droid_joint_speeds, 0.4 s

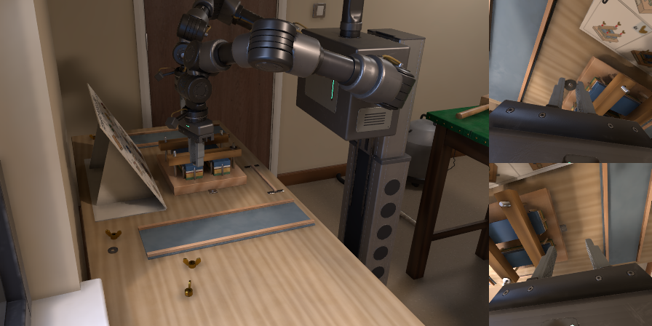R joints 118 28 -118 106 -70 20 -18, 519 -221 151, 0 0 -100, 5 -100 0, 56. L joints 112 10 -115 88 -70 22 5, 560 108 126, 0 0 -100, 31 -95 0, 22. Torso joints 718. Base. Camera 817 1257 661, -30 -86 -42, -95 32 2

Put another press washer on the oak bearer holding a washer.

[0.00, 0.00, 0.00, 0.00, 0.00, 0.00, 0.00, 0.49, 0.00, -0.59, -0.05, -0.81, -0.09, 0.34, -0.20, 1.00, 0.000, 0.000, 0.000, 0.000]
